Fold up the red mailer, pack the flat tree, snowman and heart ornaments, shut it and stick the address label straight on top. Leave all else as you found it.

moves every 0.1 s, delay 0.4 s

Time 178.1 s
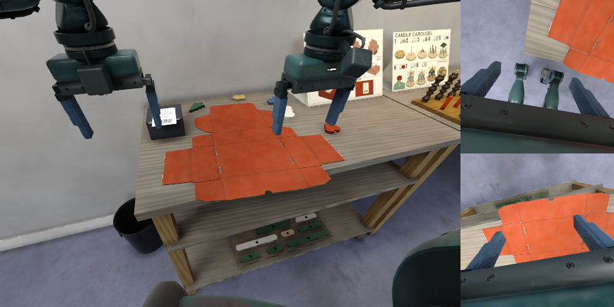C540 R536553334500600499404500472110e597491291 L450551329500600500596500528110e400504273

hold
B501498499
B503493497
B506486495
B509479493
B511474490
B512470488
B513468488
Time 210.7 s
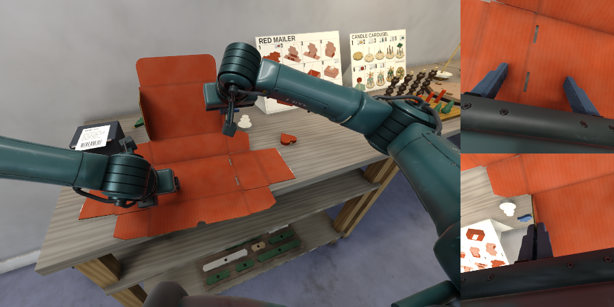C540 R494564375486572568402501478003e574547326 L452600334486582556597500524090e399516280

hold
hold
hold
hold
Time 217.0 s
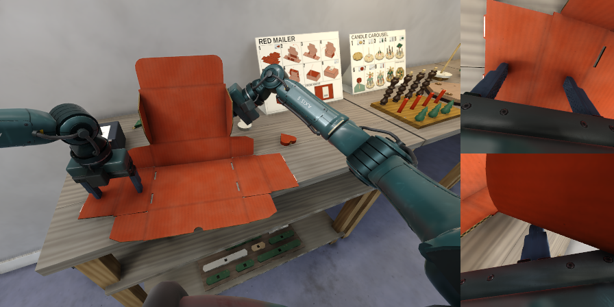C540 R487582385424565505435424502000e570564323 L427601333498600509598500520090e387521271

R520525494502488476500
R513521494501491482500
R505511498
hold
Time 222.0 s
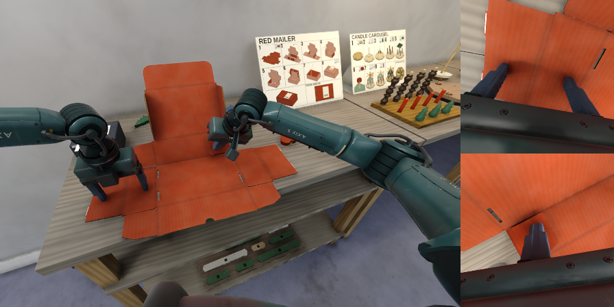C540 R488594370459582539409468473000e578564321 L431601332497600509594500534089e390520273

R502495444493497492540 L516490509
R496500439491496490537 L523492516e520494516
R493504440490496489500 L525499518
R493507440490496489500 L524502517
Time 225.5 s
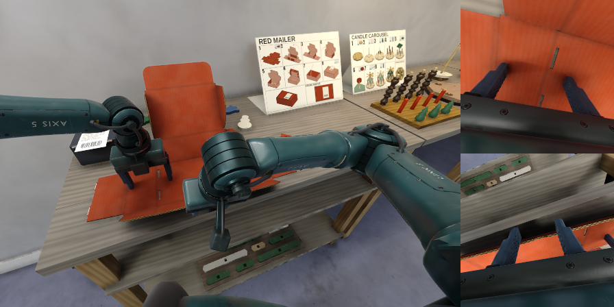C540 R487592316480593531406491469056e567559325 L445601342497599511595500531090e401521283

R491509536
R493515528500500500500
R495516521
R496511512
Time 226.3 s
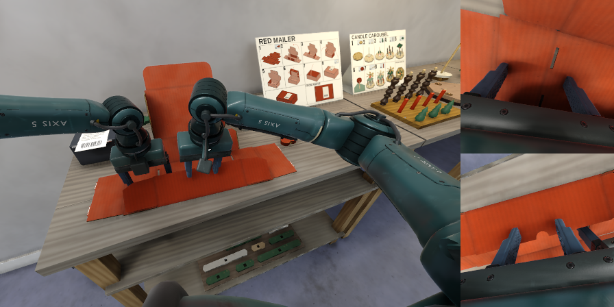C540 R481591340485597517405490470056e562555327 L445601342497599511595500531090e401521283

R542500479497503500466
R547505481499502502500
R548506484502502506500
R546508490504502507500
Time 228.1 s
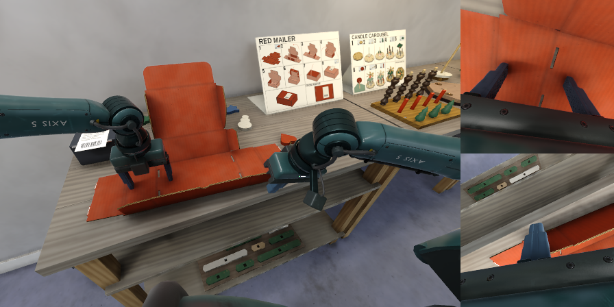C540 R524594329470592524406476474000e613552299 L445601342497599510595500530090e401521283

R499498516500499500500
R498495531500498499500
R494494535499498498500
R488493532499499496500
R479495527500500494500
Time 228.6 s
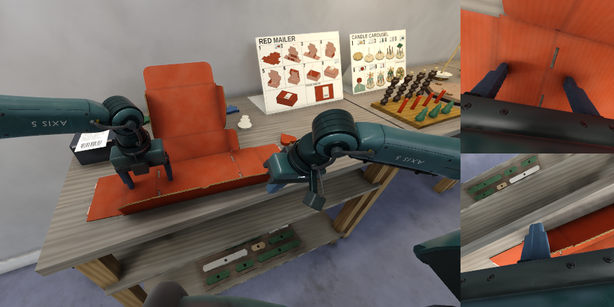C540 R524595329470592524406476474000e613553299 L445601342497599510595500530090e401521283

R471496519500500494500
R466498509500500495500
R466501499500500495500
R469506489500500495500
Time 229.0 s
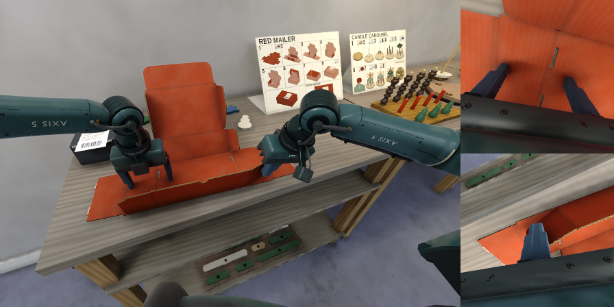C540 R521592343472594522406479472000e606554306 L445601342497599510595500530090e401521283

R471509481500500495500
R480510480500500496500
R488509483
R495506490499500499500
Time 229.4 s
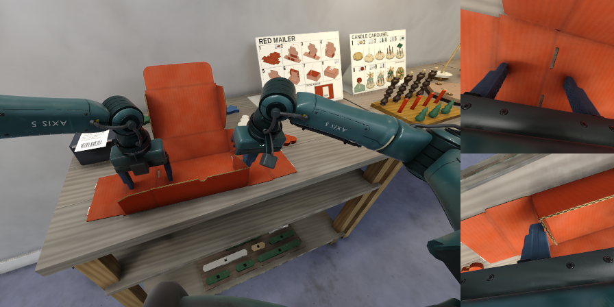C540 R508591347481596522405487472000e589556318 L445601342497599510595500530090e401521283

R499500499499500500540
R504483513501506502540
R509467524502512503540 L501516493498503499460
R514467526500517505540 L501503494498503499460
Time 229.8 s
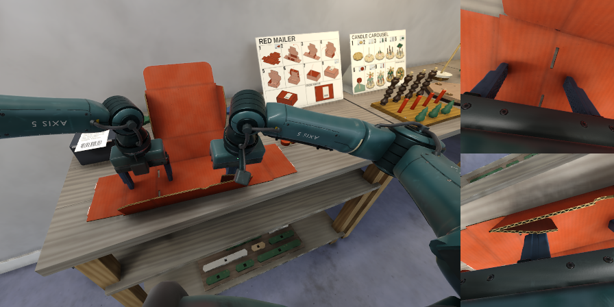C540 R499594339486596522404493472000e579558322 L445601342497599510595500530090e401521283

R516475523496522506540 L500489495497502499460
R518484518492526508540 L494476505499501496460
R518490513488528509540 L486469514501501491460
R518497511486528509540 L479475521502501488460
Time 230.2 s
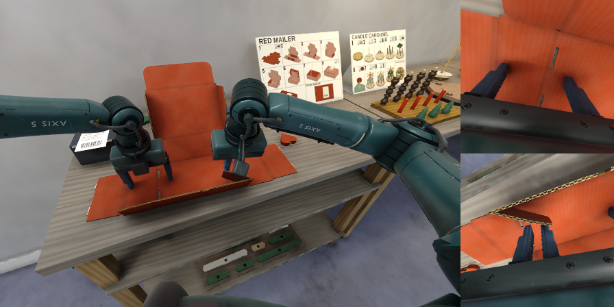C540 R500587343486596525402491480018e580554323 L445601342497599511595500530090e401521282

R519500512486529509540 L475480527502500485460
R519504512487530509540 L474482530502500484460
R518510512487529507538 L475485531502500485466
R519521513486529504500 L479489533501500490500
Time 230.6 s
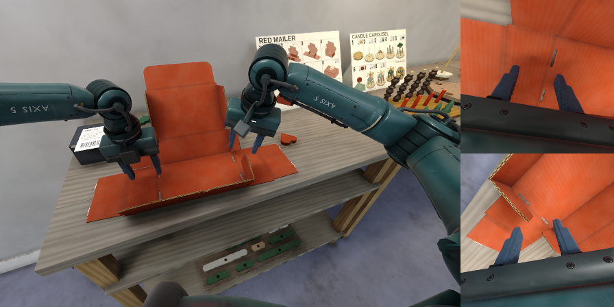C540 R508579351484597519404480520054e584552321 L442593343504600509596494528052e398519279

R518531514486528502500 L485495534501500496500
R517535514486527501500 L491502533
R515534513487525501500 L494507531
R511530510491519500500 L499513522
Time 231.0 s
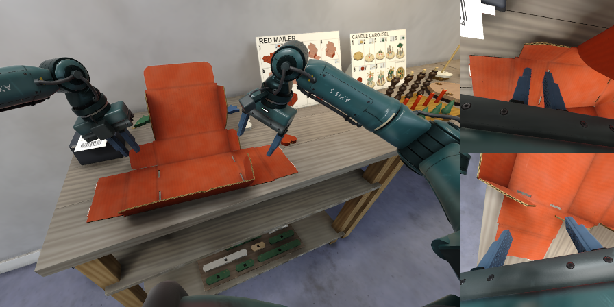C540 R516580356478597507426478564090e590554318 L431584356527596512592471527016e394526278

R508527506494513500500 L503519512
R503522503497506500500 L505522505
R501518501499502500500 L506522503500500500500
R501519501 L504516502
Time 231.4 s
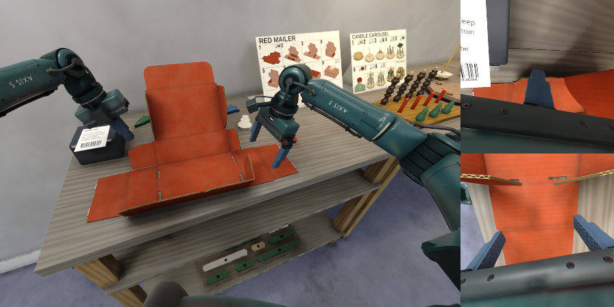C540 R524594362476597496460494591110e591559316 L426584370531594512591467527000e408532288

hold
hold
hold
hold
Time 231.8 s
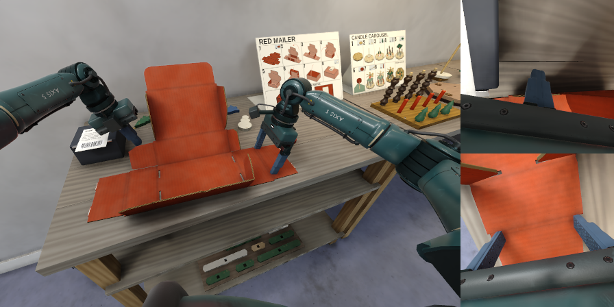C540 R526601365475596492471500596110e591561316 L428593374530594512591467527000e414538292

hold
L501502503
L501503504
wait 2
L500501501
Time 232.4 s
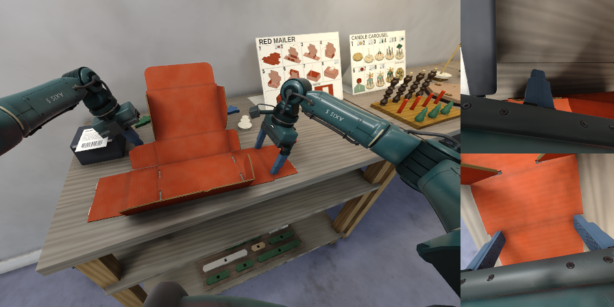C540 R526601365475596492471501596110e591561316 L429594374530594513591467527000e414538292

L501501493
L502501483500499501500
L503501478e462485478
L505498476503499501500e463482475
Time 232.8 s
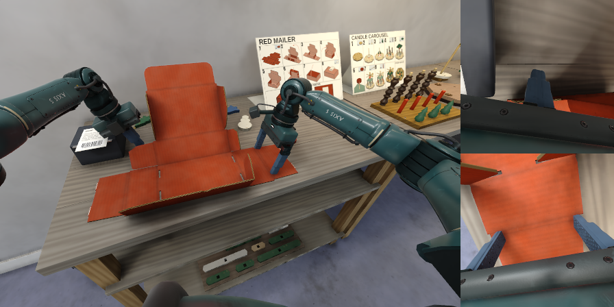C540 R526601365475596492471501596110e591561316 L429595374530594513591467527000e416539293

L508497472505499502500e464481472
L514494472508498503500
L523494476512496504500
L533494485514495504500
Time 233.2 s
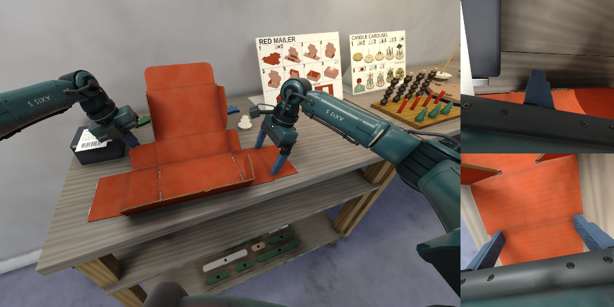C540 R526601365475596492471501596110e591561316 L430594368529595514591468528000e403534287

L538496495514495504500
L538502506514495504500
L536509515514496503500
L531513519510497502500
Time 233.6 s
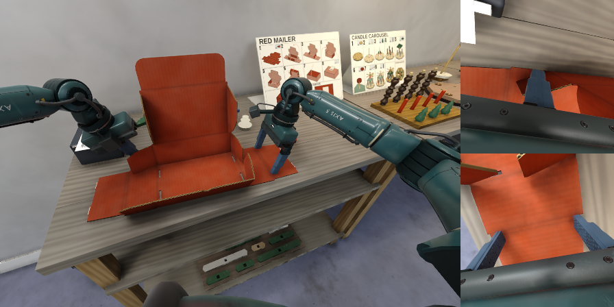C540 R526601365475596492471501596110e591561316 L435591356524593528591468527000e390525275

L520514520505498501500
L509511515
L503507508
L499497493498501500500e498492496
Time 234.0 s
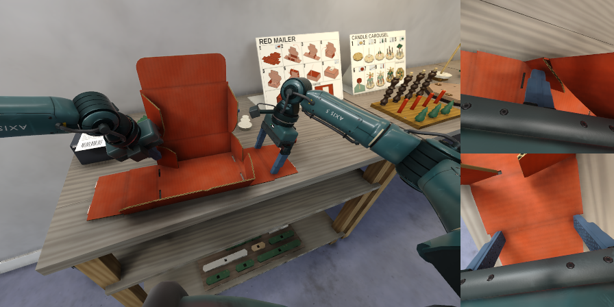C539 R526601365475596492471501596110e591561316 L450590357515585550591468527000e395518277

L495487473494502501500
L490482460491502501500
L486484455491503500500
L481488451492502501500
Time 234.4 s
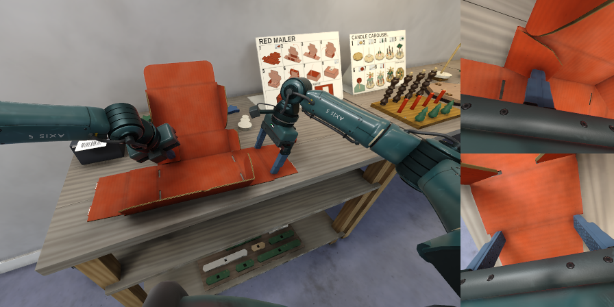C540 R526601365475596492471501596110e591561316 L456594362514583554591467527000e401521282

L475493448493501502500
L472497447494501502500e470496458
L471498446495501501500e470498452
L480500447496501501500
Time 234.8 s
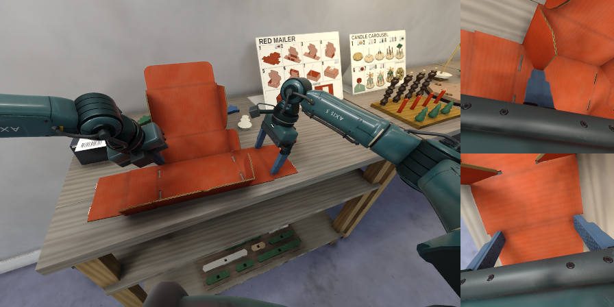C540 R526601365474596492471501596110e591561316 L452587346515588546592470527000e392514273

L496504449
L510511460
L519519477
L519522497
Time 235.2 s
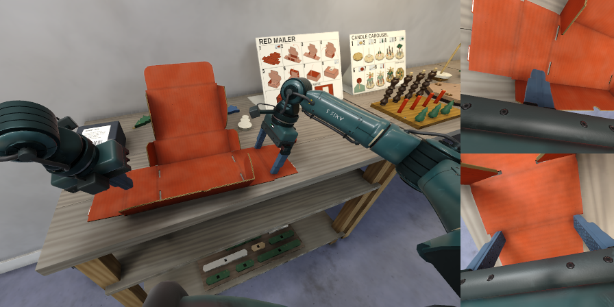C540 R526601365475596492471501596110e591561316 L440584322514591539593474528000e379512254

L514520514e514500528
L505512527498500501500
L496501534498501502500
L495494537497501503500
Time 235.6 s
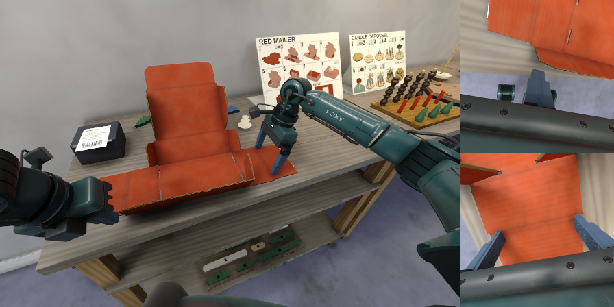C539 R526601365475596492471501596110e591561316 L443588305513592537593475528000e375513248

L502493538496500504500
L514494534496500505500
L526497528496500505500e533491533
L534502519497500505500e537493533
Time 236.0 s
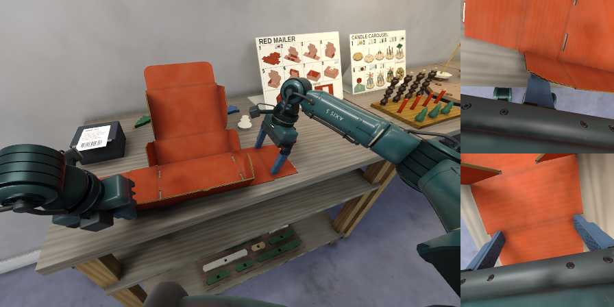C540 R526601365475596492471501596110e591561316 L445593314512593535593477528000e380513258

L537507508497500505500e537496529
L534511500497501504500e531499523
L526512494e524500516
L515510494499500501500
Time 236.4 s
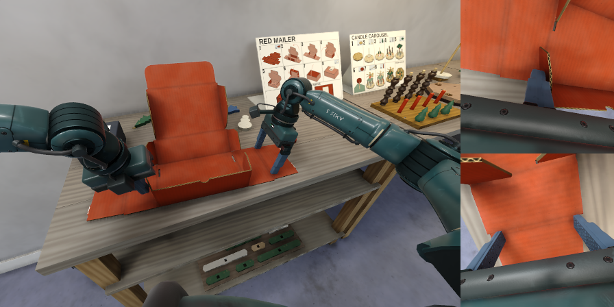C540 R526601365475596492471501596110e591561316 L449590326506595530595485528000e392510270

L506506498
L501502501499500500500
L500501502
hold
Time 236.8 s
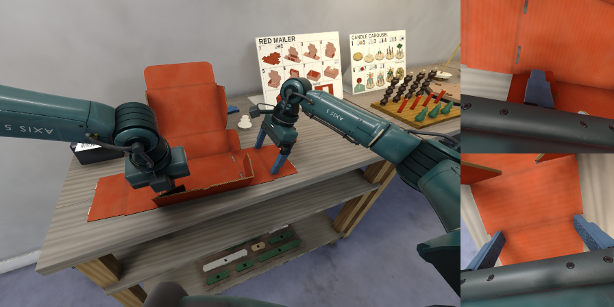C540 R526601365475596492471501596110e591561316 L464593329500597526596492528000e405509281

L500489502502500501535
L500467501505500503500
L497456506508500505500
L490460515509499505500
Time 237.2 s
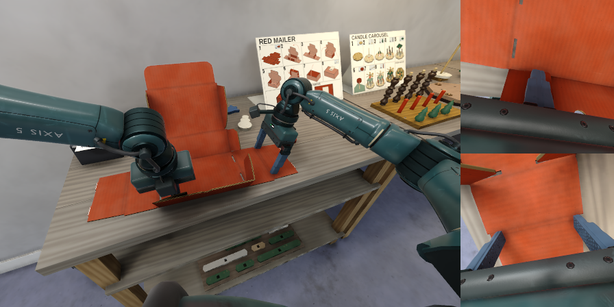C540 R526601365475596492471501596110e591561316 L466595327500597525596493528000e407509282

L480474526509499505500
L471490536509500505500e494497494
L467500542508500505500
L465502544508499505500
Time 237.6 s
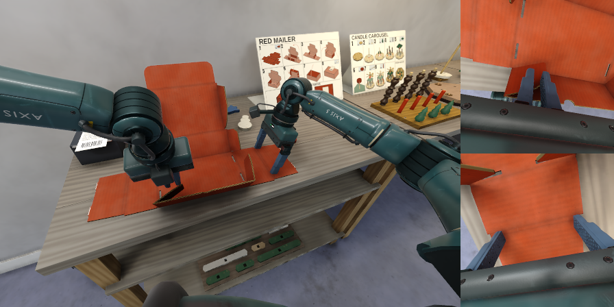C540 R526601365475596492471501596110e591561316 L466582328496594533596495528017e407502278

L470508539507499504500
L479517533505500503500
L487525527
L493528522
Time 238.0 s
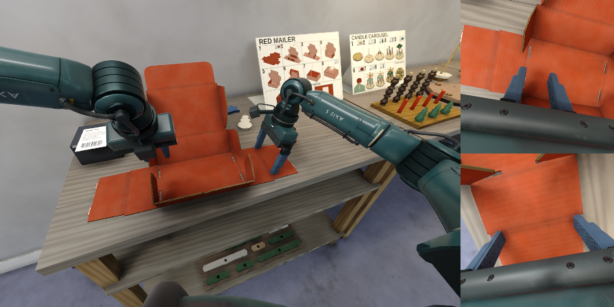C540 R526601365475596492471501596110e591561316 L454575342488588545596498528035e404501275

L496523516
L499512508
hold
hold
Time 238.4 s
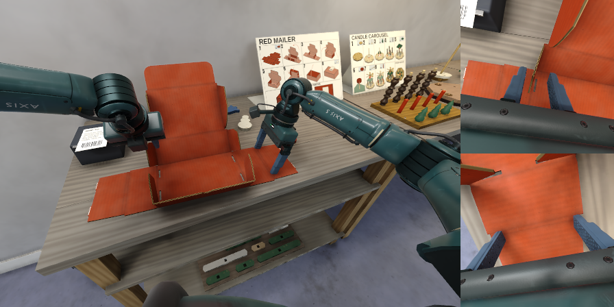C540 R526601365475596492471501596110e591561316 L444581356485584552596500529035e403507278

L501502501500500500497
hold
L500502502500500500497
hold
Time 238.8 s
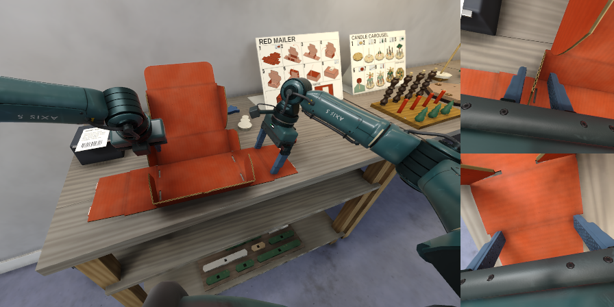C540 R526601365475596492471501596110e591561316 L442587359484584552596500529035e404511281

L500502502500500500497
hold
L501502502499500500497
hold
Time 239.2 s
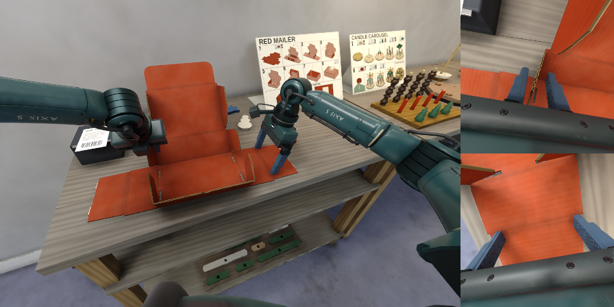C540 R526601365475596492471501596110e591561316 L443587359484584552596500528029e404511281

L501501502500500500497
hold
L500502502500500500497
hold
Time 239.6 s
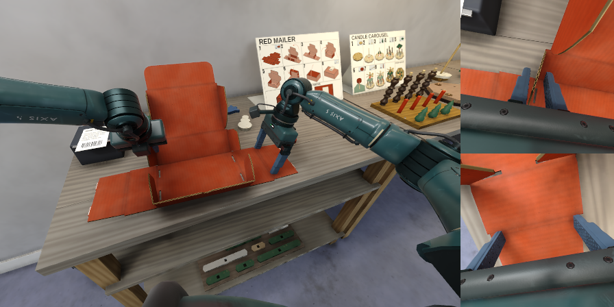C540 R526601365475596492471501596110e591561316 L443587359484584552596500528023e404511281

L500502501499500500497
hold
L500501502500500500497
hold
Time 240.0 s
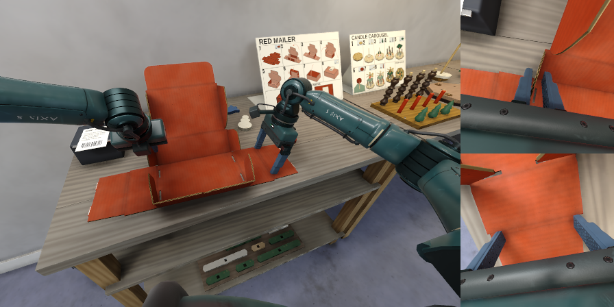C540 R526601365475596492471501596110e591561316 L443587359484584553596500528017e404511281

L500502502499500500497
hold
L500502502500499500497
hold
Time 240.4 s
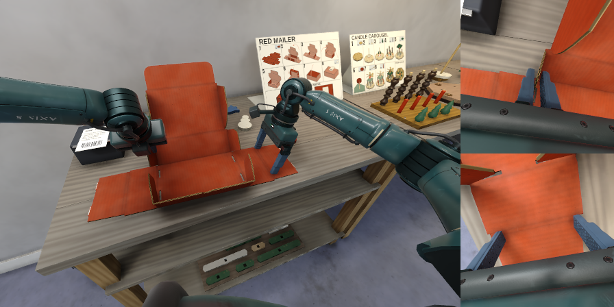C540 R526601365475596492471501596110e591561316 L443587359485584553596500528011e404511281

L496502502499499501500
hold
L499504496e503495499
L503507486
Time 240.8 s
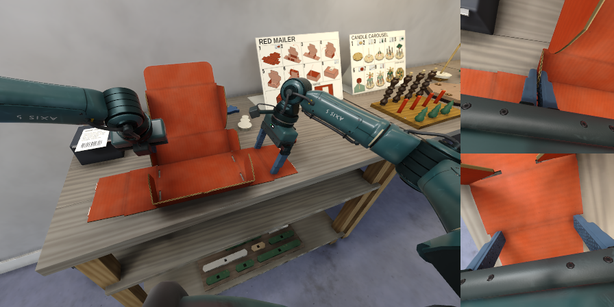C540 R525601365474596492471501596110e591561316 L444587359486584553596499528003e404511281

L508511478
R501519501 L512518475
L512523479496501500508
L510527486
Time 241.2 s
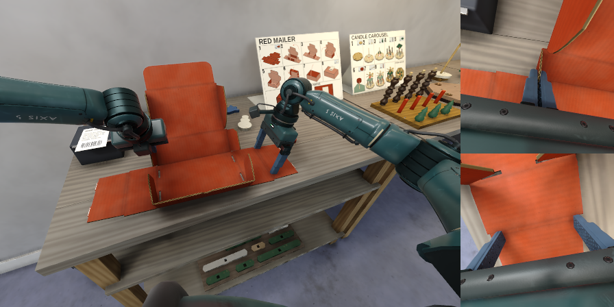C540 R526601365474596492471501596110e591561316 L444587359486584553596498528002e404510280

L507525495
L504518501496502499500
hold
hold
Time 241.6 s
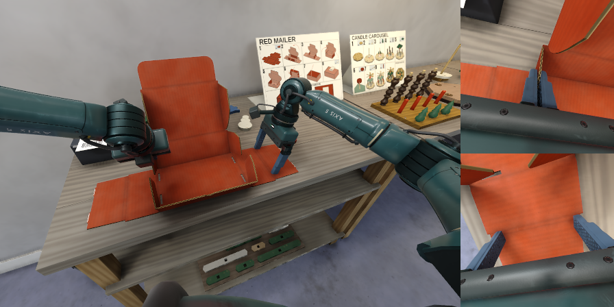C539 R526601365475596491468500595110e590561317 L446587353482580557595499531003e405508280

hold
hold
hold
R499498500500501504496
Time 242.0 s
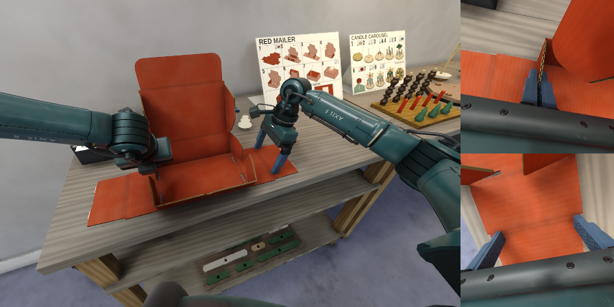C539 R526601365475596492470501595110e590561317 L447592350483582554595500530003e405510281

R497477497498500509500
R489458487496499517500
R482452476494499524500
R477456470492500528500
R473463469490500529500
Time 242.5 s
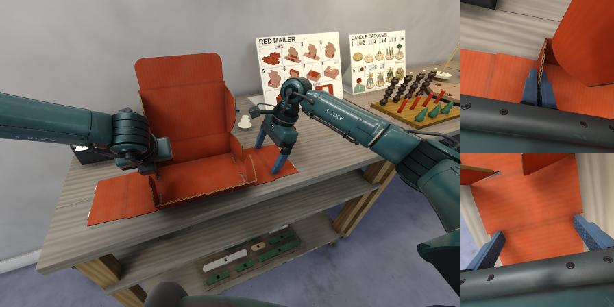C540 R526600364473596491470501595107e591561316 L447592350483582554596500530003e405509280

R469477475490499530500
R468491482490499530500
R466500487490500529500
R465505489489500527500
